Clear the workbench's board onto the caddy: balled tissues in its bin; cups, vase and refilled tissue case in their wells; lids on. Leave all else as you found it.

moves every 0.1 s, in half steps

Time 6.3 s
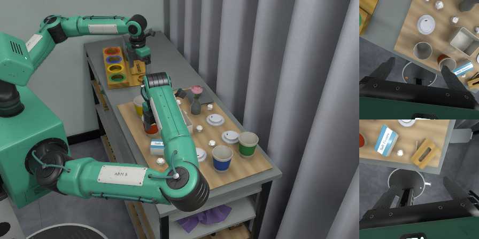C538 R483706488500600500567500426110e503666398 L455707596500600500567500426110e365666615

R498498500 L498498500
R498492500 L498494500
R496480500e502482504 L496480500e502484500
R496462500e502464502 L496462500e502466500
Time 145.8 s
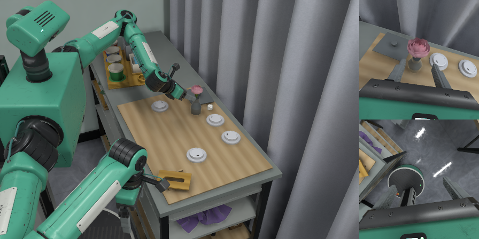C538 R471705407499600500482500402110e414670336 L511736594567561542553500415062e434674650

L500520518e492498506
L524530524
L538540529
L540540527
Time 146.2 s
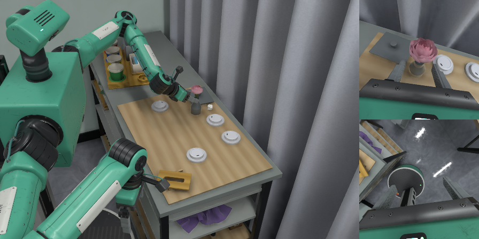C538 R471705407499600500482500402110e414669336 L517743599567561542553500415062e434675650

L532530520
L522520514
L510508508
L502502502
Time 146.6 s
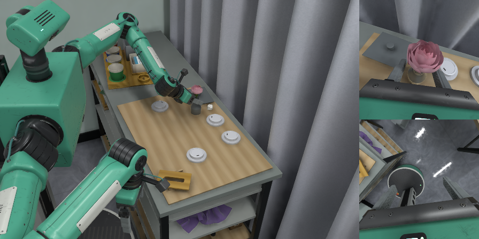C538 R470705407499600500482500402110e414669336 L521747602567561542553500415062e435677649

hold
L498498500500502500460
L498498500500502500460
L498498502500500500463
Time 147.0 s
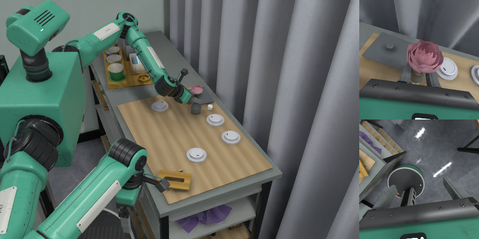C538 R470705407500600500482500402110e414669336 L521747602567561541552500415030e435677649

L498498500
L498496502
L496478502
L492460508500496500500
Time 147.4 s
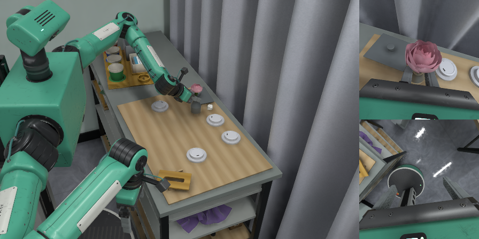C538 R471705408499600500482500402110e414669336 L521744602567562541553500415026e434676650

L474458524498490502500
L455468543496482504500e456484519
L435478567494472504500e438492525
L421488581494466504500e426500527
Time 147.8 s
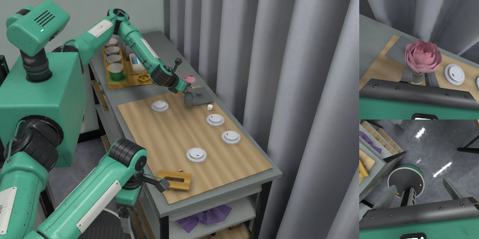C538 R470705407499600500482500402110e414670336 L510739613558565549565499424026e425674654

L415492589496462506500e422504525
L413490589498462504500e422502519
L413492587500462502500
L413492587502462502500
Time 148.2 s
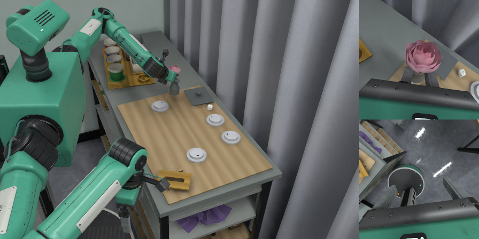C538 R470705408499600500482500402110e414669336 L492737631541567561583499445026e407675658

L413490589504462500500
L413490589504462498500
L415490587506462498500
L417488583508464498500
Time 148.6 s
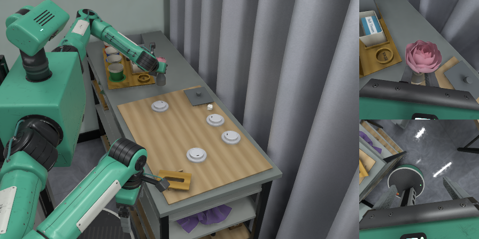C538 R470705408500600500482500402110e414669336 L476736647526565571594500466026e388677660

L433490567510470498500
L451492547508478496500
L474494524
hold
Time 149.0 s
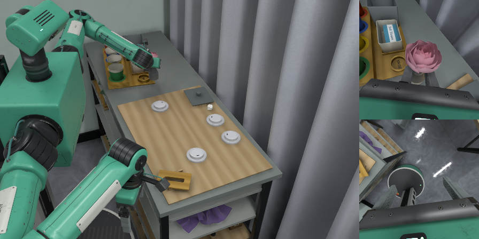C538 R470705408499600500482500402110e414669336 L466735658515561578598499482026e379678659

hold
hold
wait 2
L500498498
hold
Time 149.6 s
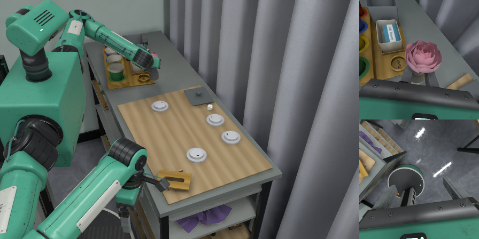C538 R470705408499600500482500402110e414669336 L466735658515561578598499482026e379678659

hold
hold
L482500514
L466502532e448510491
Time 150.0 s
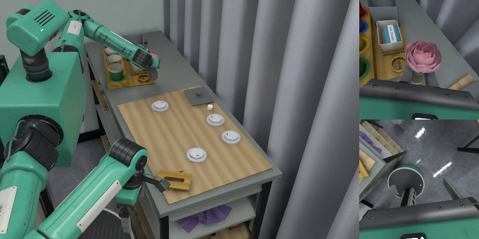C538 R471705408499600500482500402110e414669336 L464735660515561578598500482026e377678659

L445506553e420516483
L435508565e404514477
L441516557e422508477
L459522539
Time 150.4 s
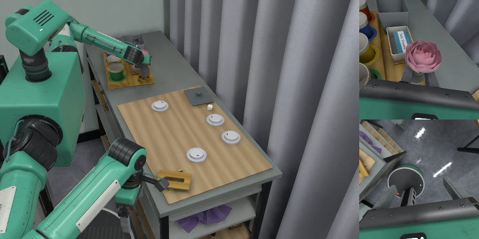C538 R470705408500600500482500402110e414670336 L452738672515561578598499482026e359681655

L480528520
L492532506
L498532500
L498528500
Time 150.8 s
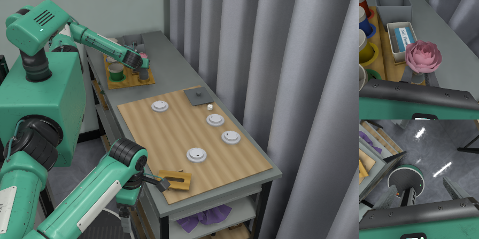C538 R471705408499600500482500402110e414669336 L451745674515561578598499482026e358680654

L496514498
L498502498
L498498498
hold
L498498498500500500520
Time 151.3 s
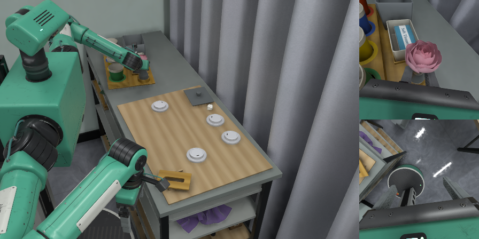C538 R470705408500600500482500402110e414669336 L451747674515561578598499482026e359680655

hold
hold
L498498500
L498496498
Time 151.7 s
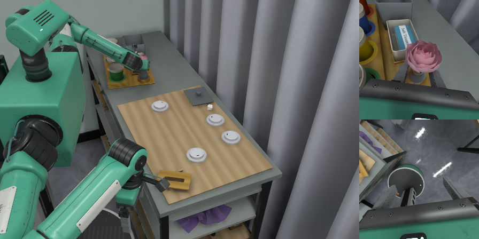C538 R470705408500600500482500402110e414669336 L451747673515561578598499482046e359680655

L494484482
L493470462
L493456444
L499452432496498502500e510510504
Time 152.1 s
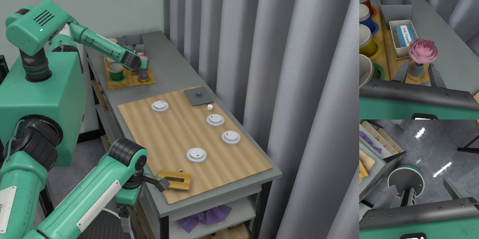C538 R470705408499600500482500402110e414669336 L450741667515561578598499481046e358680654

L527468434490498502500
L557492443482500504511
L583510445476500506500
L595514443472500506500
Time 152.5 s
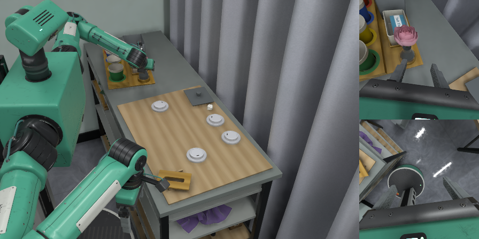C538 R471705408499600500482500402110e414669336 L460738654513570570598500482057e373680658

L599514441472500506500
L597514441470500504500
L597514439470500504500
L597514439470500504500
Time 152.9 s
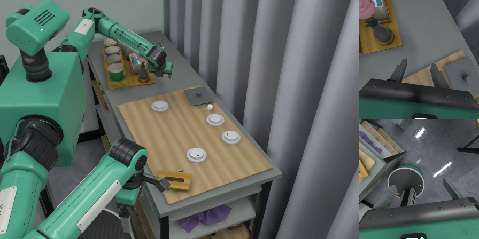C538 R470705408500600500482500402110e414669336 L482742641510584553598500482057e399675659

L599514439470500506500
L599512441472500506500e606482475
L599512441472500504500e600482471
L599510441470500504500e594488467
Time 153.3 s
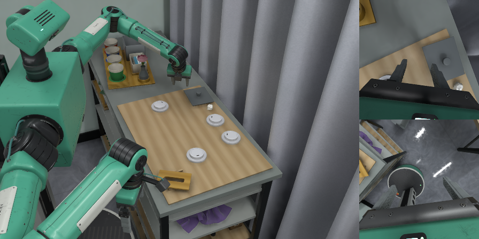C538 R471705408500600500482500402110e414669336 L503745629506594534598500483057e421671655

L597512439470502504500e591494463
L597512439470502504500e591498457
L597510441472500504500
L593510443472500504500
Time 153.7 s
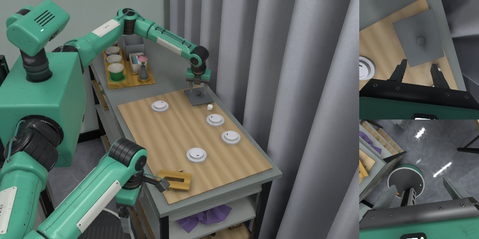C538 R470705408500600500482500402110e414670336 L522747618503599516598500482057e441671646

L575508453478500504500
L552506467484500502500
L526500484492500500500
L506498496
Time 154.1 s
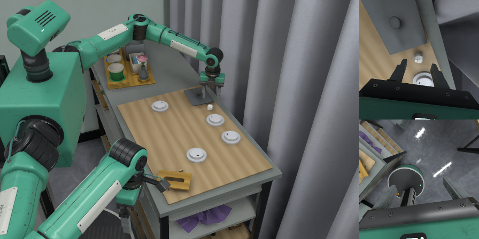C538 R471705407499600500482500402110e414670336 L537749609500600501598500483057e451674639

L498498500
hold
hold
hold
L498498502
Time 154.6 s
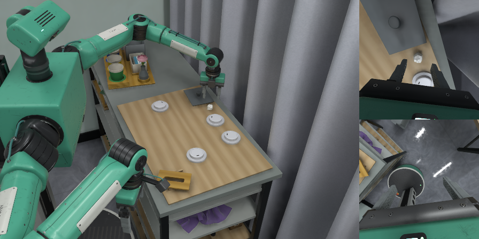C538 R471705407499600500482500402110e414670336 L537749608500600501598500483057e451674639

hold
L496498502
hold
hold
hold
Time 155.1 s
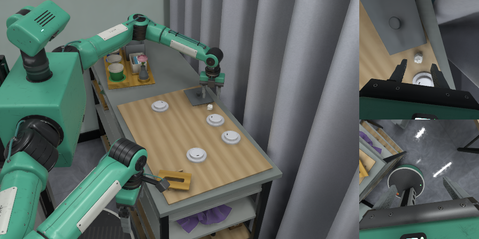C538 R470705407499600500482500402110e414670336 L537749609500600501598500483057e451674639

L498516496
L496536492498500500500
L494552492
L496556496500502500500e516522488
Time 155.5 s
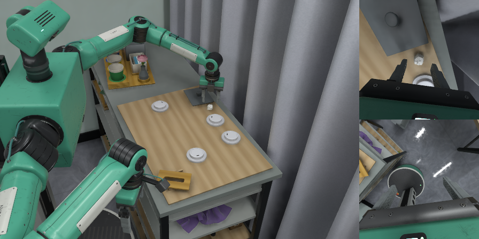C538 R470705407500600500482500402110e414670336 L537754608500600500598500483057e452677639

L496548498e514514488
L498532500500500500500
L498516500
hold
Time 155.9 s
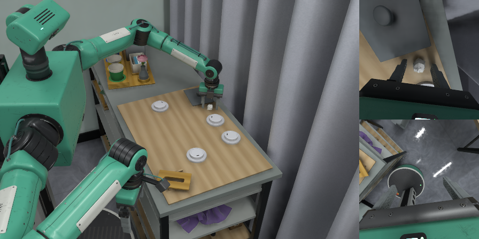C538 R470705408499600500482500402110e413669336 L536764607500600500598500482057e453679637

L498498500
L498498500500500500464
hold
hold
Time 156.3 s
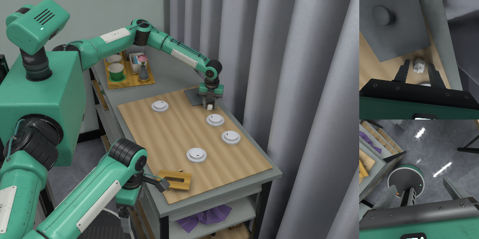C538 R470705407499600500482500402110e413669336 L537764607500600500598500482033e453679637

hold
L496494500
L496478502
L492458508
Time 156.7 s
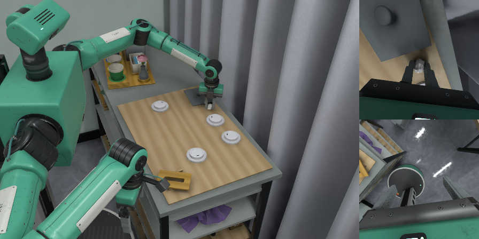C538 R471705407499600500482500402110e413669336 L536763607500600500598500482024e453679638

L478452526500500500496
L459454547
L445462567
L435466579
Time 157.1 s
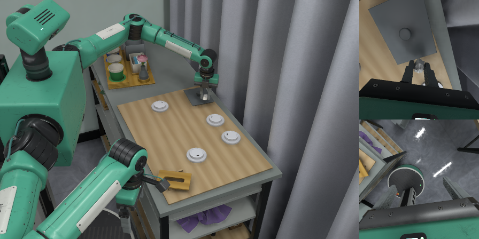C538 R470705407499600500482500402110e413669336 L529753616500600500598500482024e443675645

L429474583
L427476585
L427480587
L429482585
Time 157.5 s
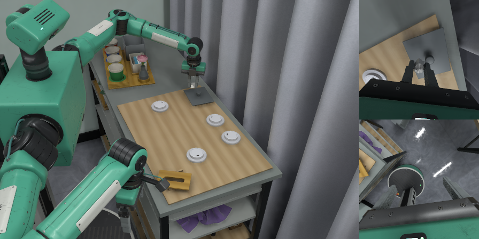C538 R470705408499600500482500402110e413669336 L514748634500600500598500482024e425675654

L429484585
L427484585
L427484585
L427482585
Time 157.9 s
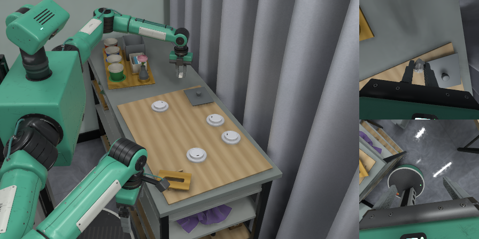C538 R470705408499600500482500402110e414669336 L499745652500600500598500482024e407675658

L427482585
L427484585
L429484585
L429484585e442510501
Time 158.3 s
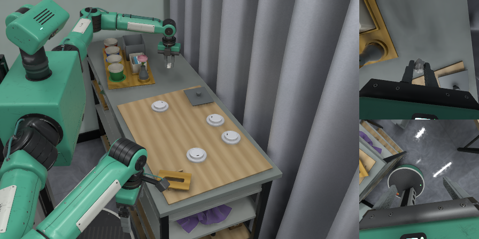C538 R470705408500600500482500402110e414669336 L484742671500600500598500482024e392675660

L427484585e446512499
L427482585e450510495
Re502500498 L429480585e456508497
L429482585e464510494
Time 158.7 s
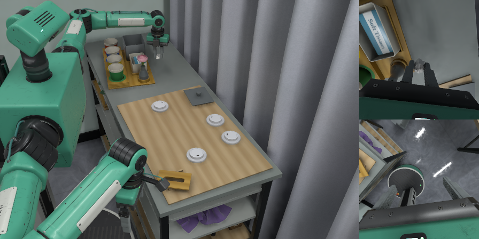C538 R470705408500600500482500402110e414670336 L469739689500600500598500482024e380677659

L427484583
L427484583
L427484585
L427482585
